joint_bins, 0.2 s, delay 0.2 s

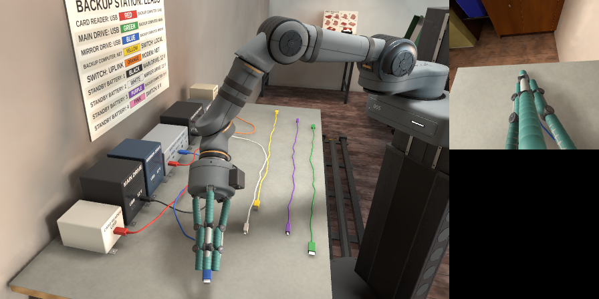R joints -7 13 72 78 -83 -55 24, 743 176 71, 33 69 -64, 92 -7 39, 20. Torso joints 833. Base. Camera 900 618 552, -35 -82 -45, -92 39 1

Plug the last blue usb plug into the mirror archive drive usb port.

116 148 118 159 171 124 98 0 128 128 128 128
